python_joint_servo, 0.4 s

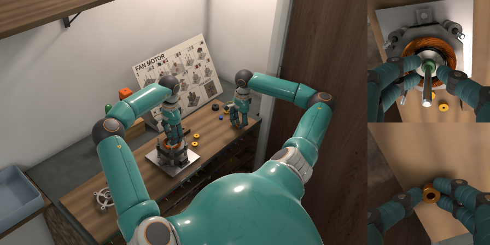R joints 74 91 -40 100 93 -91 37, 500 -411 37, 3 0 -100, 99 -13 3, 13, tips 0 -15 145, 12 13 146, -12 16 146. L joints 137 27 -89 72 -66 86 73, 508 -86 119, -2 0 -100, 100 1 -2, 17, tips 0 17 145, 12 -16 146, -12 -17 147. Torso joints 368. Base. Camera -371 440 1046, 64 -42 -64, -56 -83 -1
right.servo_j([1.292, 1.597, -0.704, 1.749, 1.627, -1.583, 0.651])
right.gripper.move(0.013)
right.move_thumb(0.000, -0.015, 0.145)
right.move_index(0.012, 0.013, 0.146)
right.move_middle(-0.012, 0.016, 0.146)
left.servo_j([2.399, 0.478, -1.548, 1.255, -1.159, 1.507, 1.268])
left.gripper.move(0.017)
left.move_thumb(0.000, 0.017, 0.145)
left.move_index(0.012, -0.016, 0.146)
left.move_middle(-0.012, -0.017, 0.147)
torso.move(0.368)
base.move(0.000, 0.000, 0.000)

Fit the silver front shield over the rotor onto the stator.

right.gripper.move(0.000)
right.move_thumb(0.000, -0.007, 0.142)
right.move_index(0.012, 0.008, 0.144)
right.move_middle(-0.012, 0.009, 0.144)
left.servo_j([2.467, 0.483, -1.508, 1.182, -1.114, 1.604, 1.231])
left.gripper.move(0.020)
left.move_thumb(0.000, 0.020, 0.145)
left.move_index(0.012, -0.019, 0.146)
left.move_middle(-0.012, -0.020, 0.146)
